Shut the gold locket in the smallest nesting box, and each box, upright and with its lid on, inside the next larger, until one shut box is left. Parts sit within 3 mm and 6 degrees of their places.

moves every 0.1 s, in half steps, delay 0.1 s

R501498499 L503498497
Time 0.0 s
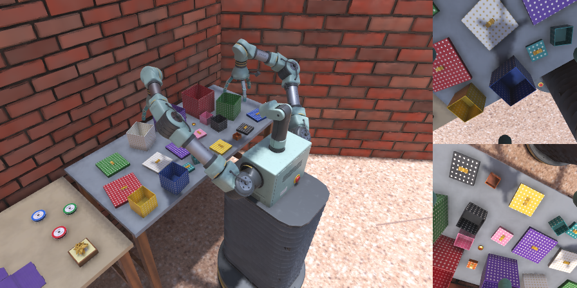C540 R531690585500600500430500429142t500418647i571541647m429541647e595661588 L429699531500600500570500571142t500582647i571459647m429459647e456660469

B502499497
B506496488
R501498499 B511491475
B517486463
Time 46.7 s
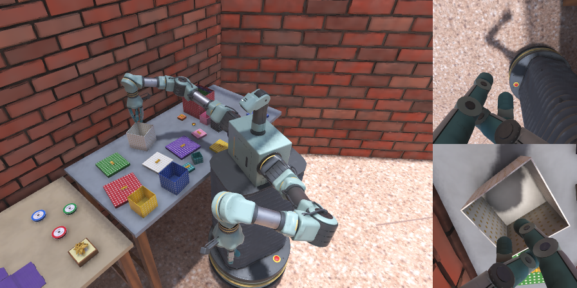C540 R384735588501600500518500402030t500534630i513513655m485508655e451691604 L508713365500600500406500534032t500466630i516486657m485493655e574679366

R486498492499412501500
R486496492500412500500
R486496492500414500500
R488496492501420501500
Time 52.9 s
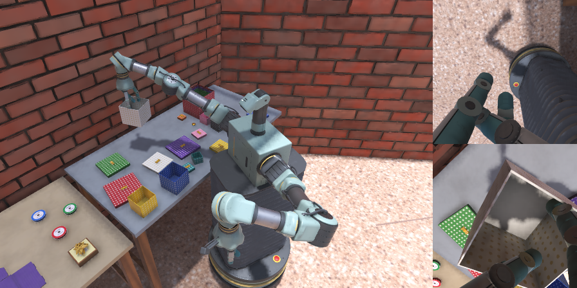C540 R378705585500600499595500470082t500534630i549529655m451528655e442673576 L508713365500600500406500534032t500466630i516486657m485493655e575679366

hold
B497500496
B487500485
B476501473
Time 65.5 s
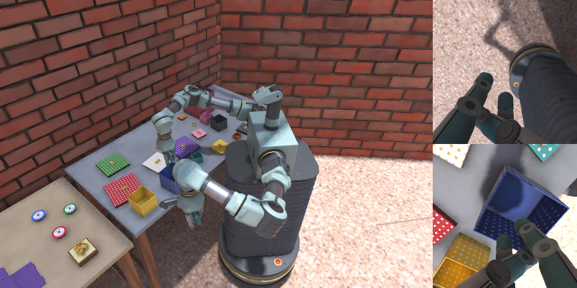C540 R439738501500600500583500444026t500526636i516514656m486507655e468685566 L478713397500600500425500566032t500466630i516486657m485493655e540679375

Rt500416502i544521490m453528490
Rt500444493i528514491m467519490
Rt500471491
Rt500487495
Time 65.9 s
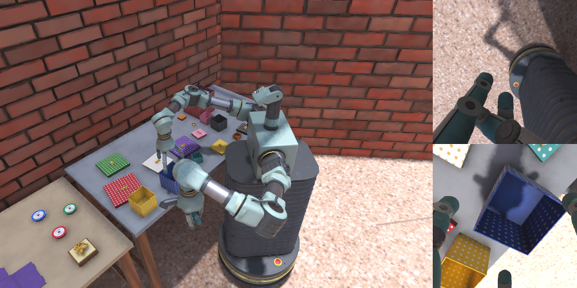C540 R439738501500600500583500444131t500431652i566538649m435537650e468685566 L478713397500600500425500566032t500466630i516486657m485493655e540679375

Rt500494497
Rt500501501i499499500m501500500
Rt500528509i489495505m509495504
Rt500562508i469485510m527484509
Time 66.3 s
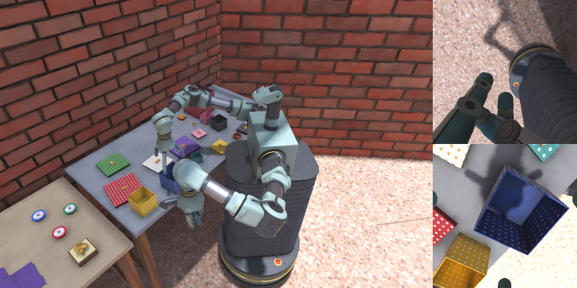C540 R439738501500600500583500444142t500419647i570541647m429540647e468685566 L478713397500600500425500566032t500466630i516486657m485493655e540679375

Rt500586495i450476508m546473508
Rt500587474i453476504m545473504
Rm530482500
Ri485492498
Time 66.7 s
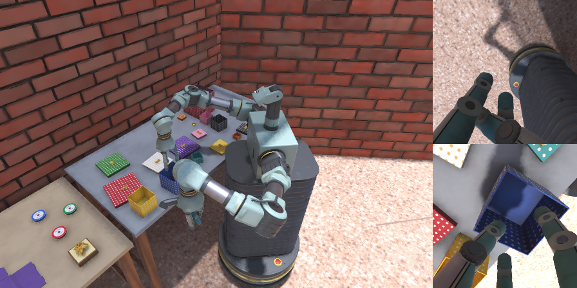C540 R439738501500600500583500444035t500506648i528520657m468518657e468685566 L478713397500600500425500566032t500466630i516486657m485493655e540679375

hold
Rm504498500
hold
hold
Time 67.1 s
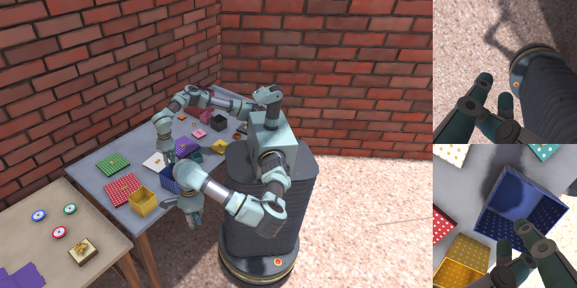C540 R439738501500600500583500444032t500534630i513512655m482509656e468685566 L478713397500600500425500566032t500466630i516486657m485493655e540679375

hold
hold
hold
R503520503
R503542503
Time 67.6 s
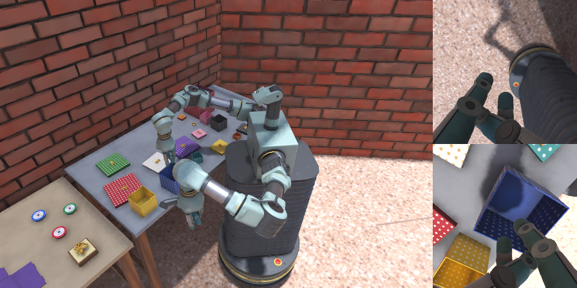C540 R439739501500600500583500444030t500534630i513512655m484508656e468685566 L478713397500600500425500566032t500466630i516486657m485493655e540679375

R503564503
R501568501
R501558501
R501540501
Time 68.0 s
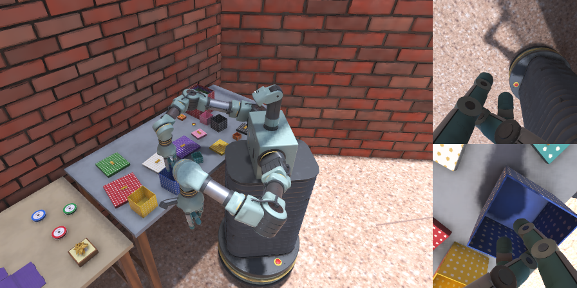C540 R439749501500600500583500444030t500534630i513512655m484508656e466690567 L478713397500600500425500566032t500466630i516486657m485493655e540679375

R503520503
hold
R503500503
hold
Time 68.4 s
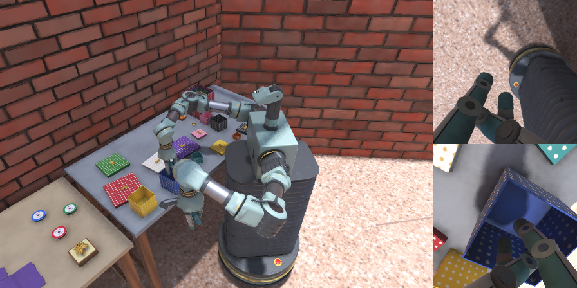C540 R439753501500600500583500444030t500534630i513512655m484508656e465694567 L478713397500600500425500566032t500466630i516486657m485493655e540679375

hold
Ri507499501m495504501
hold
Ri507500500m495504501
Ri506502500m495503500
Ri507504500m495503500
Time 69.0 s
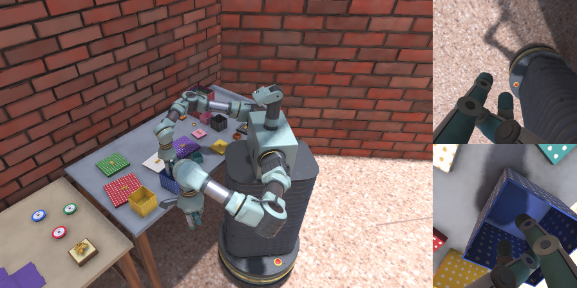C540 R439753501500600500583500444036t500534630i519511656m480512657e465694567 L478713397500600500425500566032t500466630i516486657m485493655e540679375

Ri510506501m495503500
Ri511506501m493504500
Ri511506501m493504500
Ri510506500m492505500
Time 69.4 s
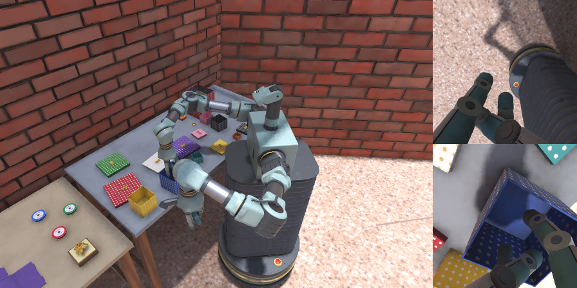C540 R439753501500600500583500444048t500534630i529517657m475515657e465694567 L478713397500600500425500566032t500466630i516486657m485493655e540679375

Ri509505500m490505500
Ri508505499m490506500
Ri508505499m490506500
Ri508505499m490506499
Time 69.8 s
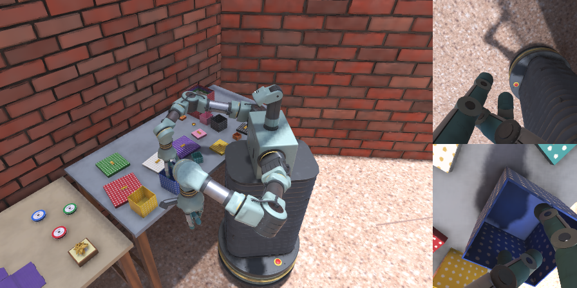C540 R439753501500600500583500444065t500534630i540523657m464521657e465694567 L478713397500600500425500566032t500466630i516486657m485493655e540679375

Ri509505498m492505499
Ri509505498m493504499
Ri510504498m491503498
Ri515504498m490501498
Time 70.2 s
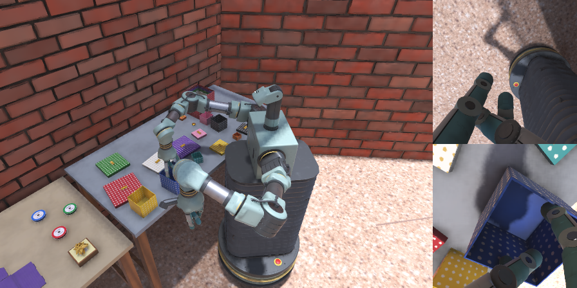C540 R439753501500600500583500444073t500534630i544527655m459526656e465694567 L478713397500600500425500566032t500466630i516486657m485493655e540679375

Ri516502497m487499498
Ri517500497m482500498
R503494503i518499497m482499498
R503474503i518499497m482499498
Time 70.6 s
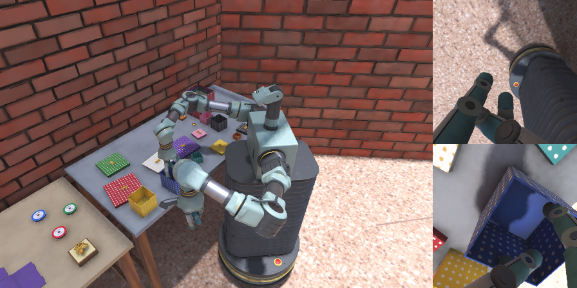C540 R439753501500600500583500444073t500534630i545528655m460525655e465694567 L478713397500600500425500566032t500466630i516486657m485493655e540679375

R501448501
R501424501
R501412501
R503424503
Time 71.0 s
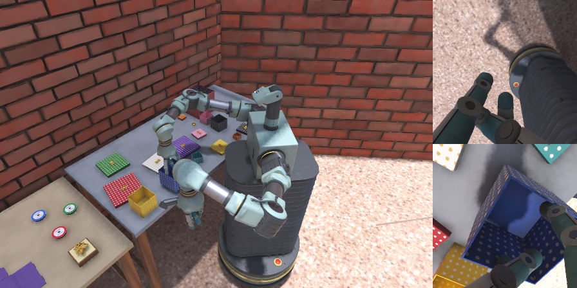C540 R439747501500600500583500444071t500534630i544525655m459523655e466690567 L477713397500600500425500566032t500466630i516486657m485493655e540679375

R503442503
R503468503
hold
hold
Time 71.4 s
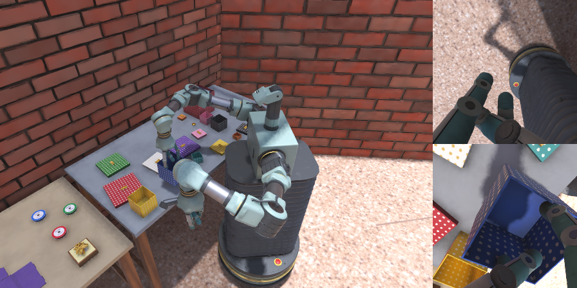C540 R439736501500600500583500444071t500534630i544525655m459523655e468683566 L478713397500600500425500566032t500466630i516486657m485493655e540679375

hold
B499499500
B494494500
R503496503 B484484500
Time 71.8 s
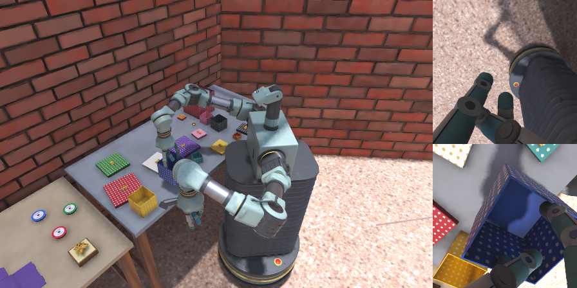C540 R440736501500600500583500444071t500534630i544525655m459523655e469683566 L478714397500600500425500566032t500466630i516486657m485493655e540679375

B473473500
B466465501
B462461501
B462461500
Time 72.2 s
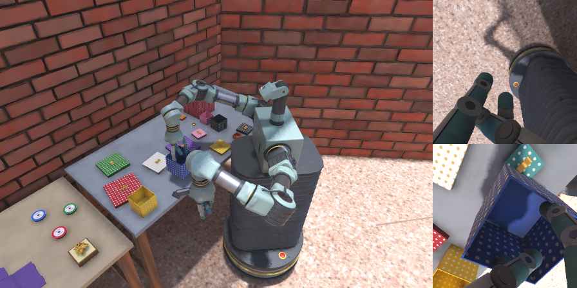C540 R451735515500600500583500444071t500534630i544525655m459523655e478682578 L489713411500600500425500566032t500466630i516486657m485493655e549679386

B467466500
B476476500
B487487500
hold
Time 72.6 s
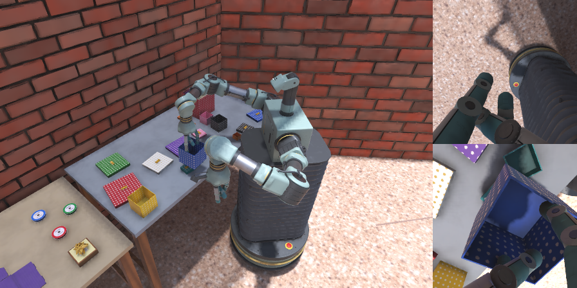C540 R463735530500600500583500444071t500534630i544525655m459523656e491683591 L501713426500600499425500566032t500466630i516486657m485493655e562679402

hold
hold
hold
hold
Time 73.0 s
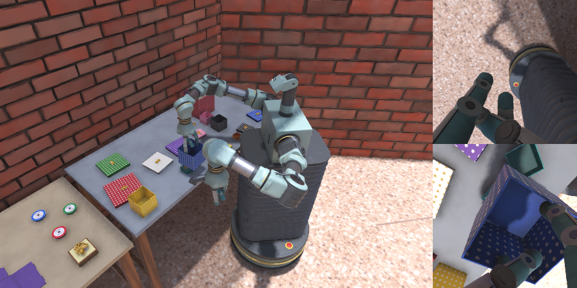C540 R461736528500600501583500444071t500534630i544525655m459523656e491683592 L500714424501600500425500566032t500466630i516486657m485493655e562679403

hold
hold
hold
hold
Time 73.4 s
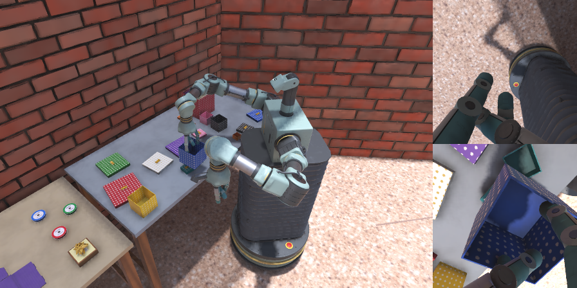C540 R463736529500600500583500444071t500534630i544525655m459523656e491682593 L501713425500600500425500566032t500466630i516486657m485493655e563679403

hold
hold
hold
R504492525
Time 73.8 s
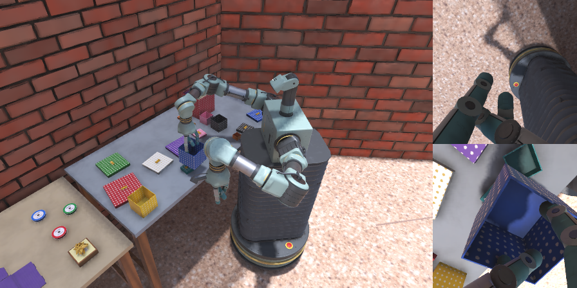C540 R462736529500600500583500444071t500534630i544525655m459523656e491682593 L501713425500600500425500566032t500466630i516486657m485493655e563679403

R502484551
R502474592500502500500
R503466623499502499500
R504460648499504499500
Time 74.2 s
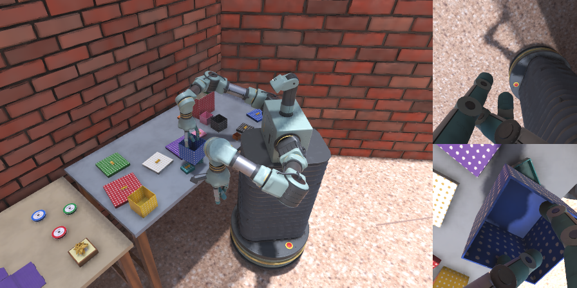C540 R462733538500600500583500444071t500534630i544525655m459523656e492681600 L501713425500600500425500566032t500466630i516486657m485493655e563679403

R504458657
R504456660499504499500
R504456657
R504456660500504497500
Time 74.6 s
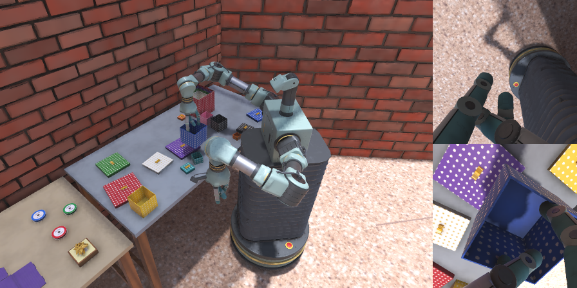C540 R462726565500600499582499442071t500534630i544525655m459523656e499678622 L501713425500600500425500566032t500466630i516486657m485493655e563679403

R504458660
R504458660
R504456660500502500500
R504456660500504500500
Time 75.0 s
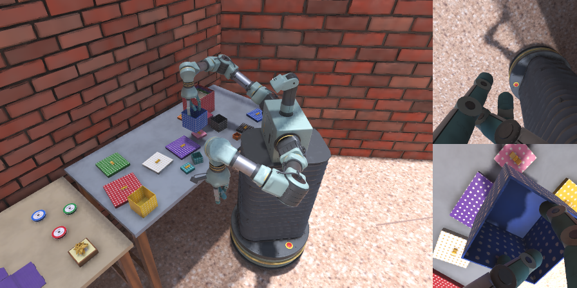C540 R463719592501600499581498441071t500534630i544525655m459523656e510675639 L501713425500600500425500566032t500466630i516486657m485493655e563679403

R502456658
R502458658500504497500
R502458658
R502458658
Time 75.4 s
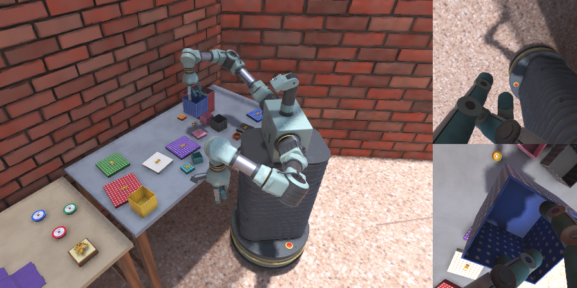C540 R463712619502600498579497439071t500534630i544525655m459522656e521673651 L501713425500600500425500566032t500466630i516486657m485493655e563679403

R502456658500502500500
R502456658500504500500
R505456655
R503462643
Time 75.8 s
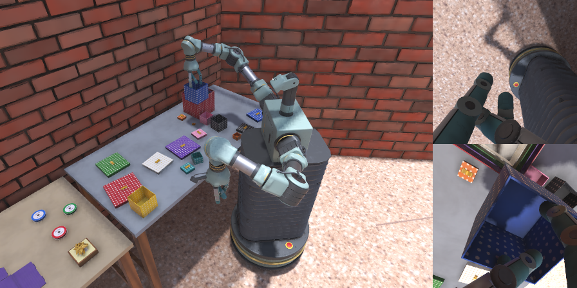C540 R463706646503600497578496438071t500534630i544524655m459522656e528669654 L501713425500600500425500566032t500466630i516486657m485493655e563679403

R503468629503502500500
R501486616e452512466
R502522606501502499500e453538483
R502562592
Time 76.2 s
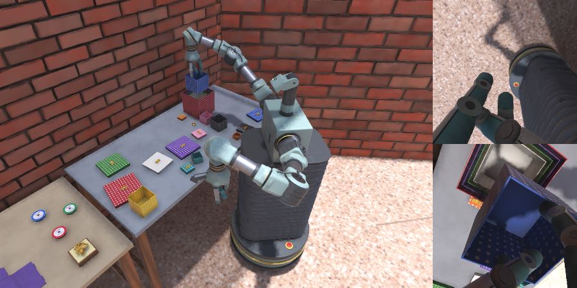C540 R463702669503600497577496437071t500534630i544524655m459522656e525667651 L501713425500600500425500566032t500466630i516486657m485493655e563679403

R504584564
R504586534
R505566510
R503544500
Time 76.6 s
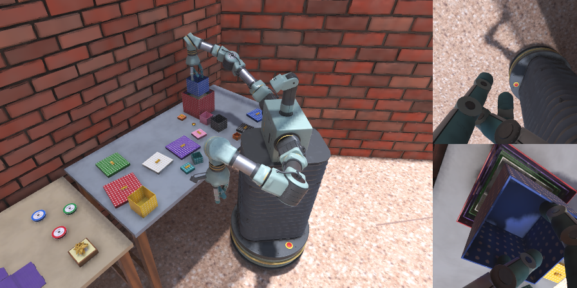C540 R463715679504600497577495437071t500534630i544524655m459522656e523676655 L501713426500600500425500566032t500466630i516486657m485493655e563679403

R503520497
hold
hold
hold
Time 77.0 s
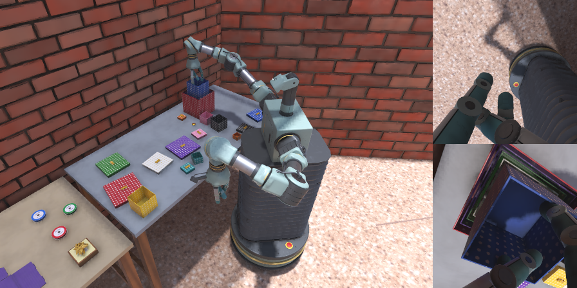C540 R463720679503600497577495437071t500534630i544524655m459522656e525680659 L501713425500600500425500566032t500466630i516486657m485493655e563679403

hold
hold
R503498497
R504498496
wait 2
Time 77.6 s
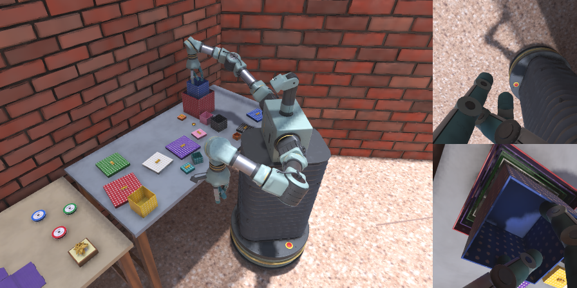C540 R463720679503600497577495437071t500534630i544524655m459522656e526680659 L501713425500600500425500566032t500466630i516486657m485493655e563679403

hold
R503510497
R503524497
R503542497500502500500
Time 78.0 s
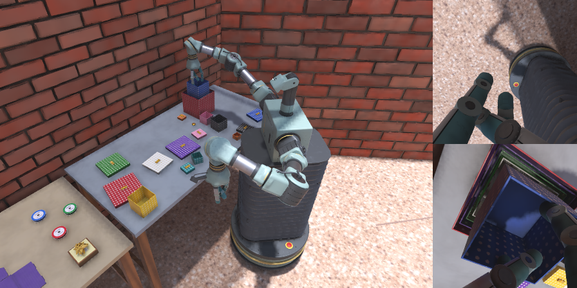C540 R463721679503600497577496437071t500534630i544524655m459522656e526680660 L501713425500600500425500566032t500466630i516486657m485493655e563679403

R503554497
R503572500
R503584500
R503590500
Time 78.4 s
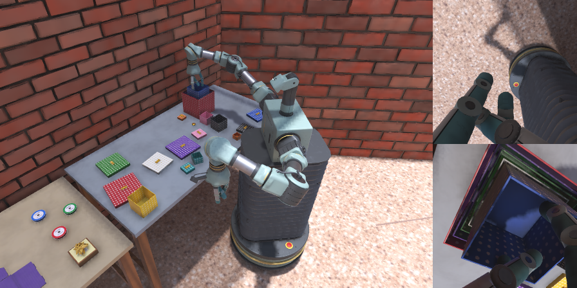C540 R463731678503600497577495436071t500534630i544524655m459522656e528685663 L501713425500600500425500566032t500466630i516486657m485493655e563679403

R504590498
R503576497499498501500
R503560497
R503542500
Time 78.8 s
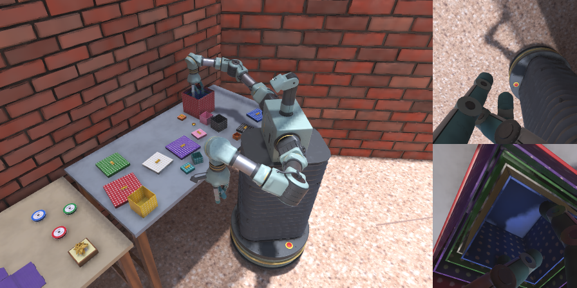C540 R463746678503600497577495436071t500534630i544524655m459522656e530694668 L501713425500600500425500566032t500466630i516486657m485493655e563679403

R503526500
R503512500
hold
hold
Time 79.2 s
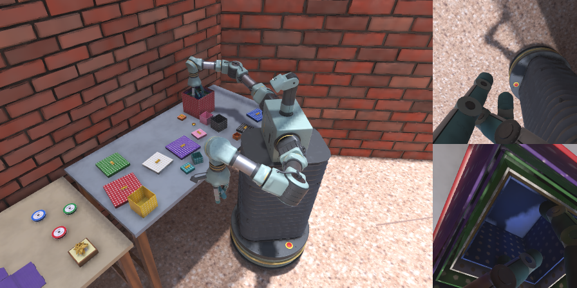C540 R463751679503600497577495437071t500534630i544524655m459522656e531698669 L501713425500600500425500566032t500466630i516486657m485493655e563679403

hold
Ri472489501m528484499
R503494497i462484498m535480497
R503478500i460485497m528486498
R503458500i483494498m509496499
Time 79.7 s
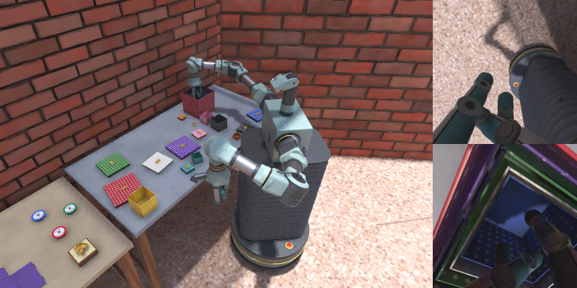C540 R463751678503600497577495437036t500534630i519515656m482509656e531698669 L501713425500600500425500566032t500466630i516486657m485493655e563679403

R503430500i498500500m499501501
R503412497i504502501
R503408497
R503416497
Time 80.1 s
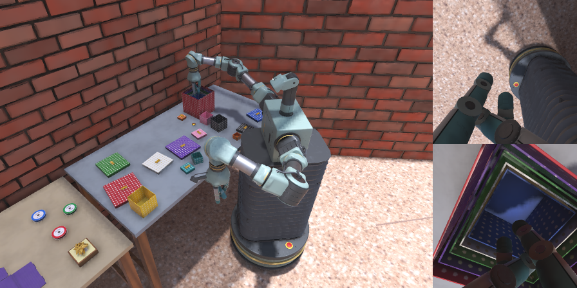C540 R463740678503600496577496437029t500534630i511512655m484508656e530693667 L501713425500600500425500566032t500466630i516486657m485493655e563679403

R504436498i501500500m499500500
R503454500m499501500
R503474500
Rm500500499
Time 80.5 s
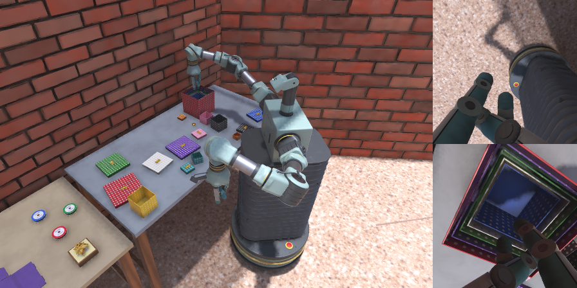C540 R463730678503600497577496437030t500534630i512512655m484508656e529686664 L501713425500600500425500566032t500466630i516486657m485493655e563679403

hold
hold
Rm500500501 B501501501
B506507504
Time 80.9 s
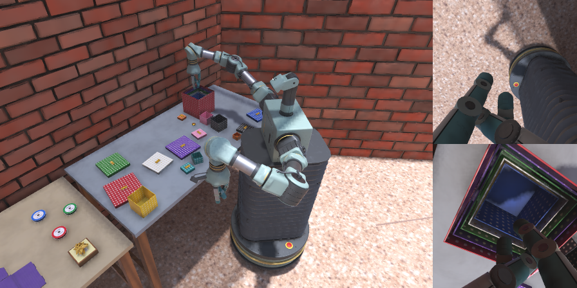C540 R463729678503600497577495437030t500534630i512512655m485508655e528686664 L501713425500600500425500566032t500466630i516486657m485493655e563679403

B516517511
Rm501500500 B527528519
Rm501500499 B534536524
B536539525
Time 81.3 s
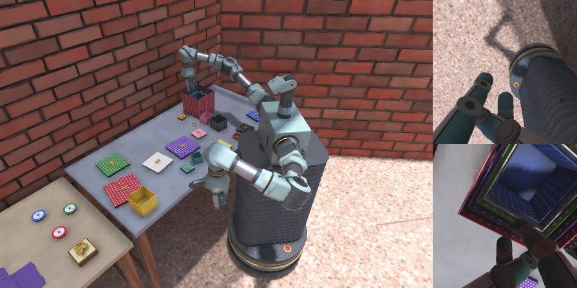C540 R451729665503600496580495440030t500534630i513512655m485508656e518686654 L499712414500600499422500563032t500466630i516486657m485493655e561679395

B534535523
B526527519
B515516511
B507506505
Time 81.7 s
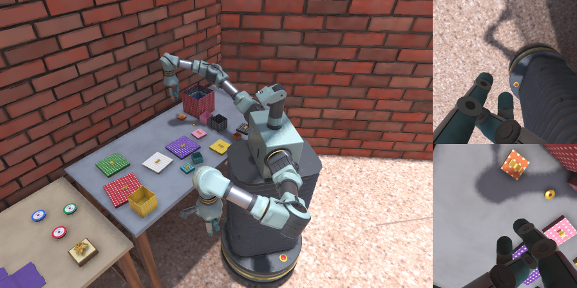C540 R430729638504600498583496445029t500534630i513512655m485508655e498686633 L494714390501600501418500558032t500466630i516486657m485493655e559679377

B511505506
B523512513
B535520519
B542525523
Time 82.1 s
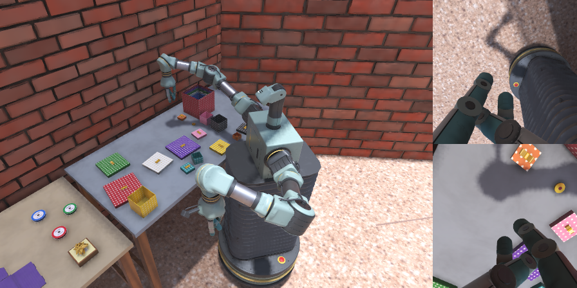C540 R423729633503600496585496447029t500534630i513512655m485508655e490686626 L494711387499600499417500555032t500466630i516486657m485493655e557679372

B544526524
B540523522
B531517517
B518510510
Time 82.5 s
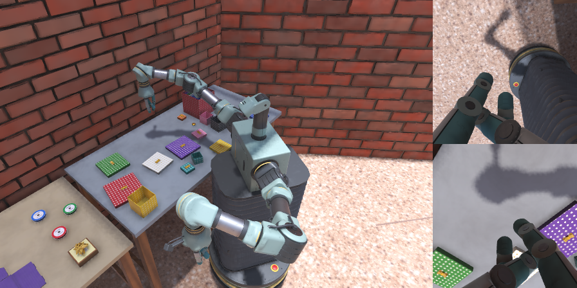C540 R397729604504600498588495453029t500534630i513512655m485508655e467685606 L484715364501600501413500550032t500466630i516486657m485493655e551679357

hold
hold
hold
hold
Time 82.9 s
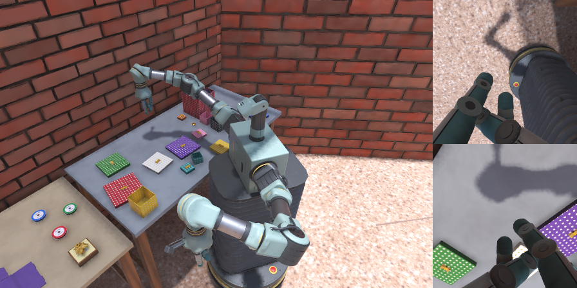C540 R396729603503600497589496454029t500534630i513512655m485508655e462686602 L486713363500600500413500549032t500466630i516486657m485493655e551679353

hold
hold
hold
hold
